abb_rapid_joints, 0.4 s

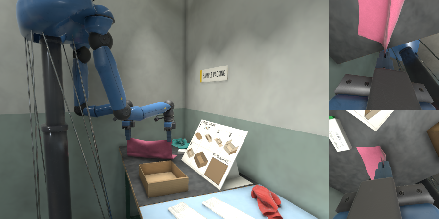R joints -4 11 89 1 -97 51, 509 -179 142, 3 3 -100, -73 -68 -4, 2. L joints -40 -9 110 -2 -101 -7, 316 27 141, 3 3 -100, -73 -68 -4, 2. Torso joints 837. Base. Camera -213 -1199 462, 56 83 -10, 83 -56 -1
T_ROB_R: MoveAbsJ [-4.2,10.6,88.7,1.4,-97.2,51.2], vmax, fine, tool0;
T_ROB_R: g_MoveTo 2.5;
T_ROB_L: MoveAbsJ [-40.4,-8.6,110.2,-2.3,-101.3,-6.9], vmax, fine, tool0;
T_ROB_L: g_MoveTo 2.5;
Set_torso [836.7];
Set_base [0.0,0.0,0.0];

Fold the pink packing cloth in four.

T_ROB_R: MoveAbsJ [-3.7,9.7,86.1,-0.3,-95.6,50.5], vmax, fine, tool0;
T_ROB_R: g_MoveTo 3.2;
T_ROB_L: MoveAbsJ [-41.5,-9.1,107.0,0.2,-97.7,-5.2], vmax, fine, tool0;
T_ROB_L: g_MoveTo 3.2;
Set_base [0.0,0.1,0.0];
